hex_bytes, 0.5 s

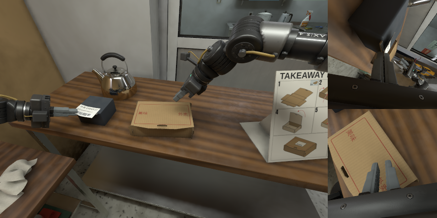R 54 310 455, -52 82 25, 41 -2 91, 13. L -352 354 413, 81 40 43, 29 -91 29, 0. Base. Head 7 39. Camera 442, 0 63 77, 100 0 0

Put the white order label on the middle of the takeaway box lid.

7107BA6EAA5B7A74CDE1B7AA960730860837857FEE800800800800800
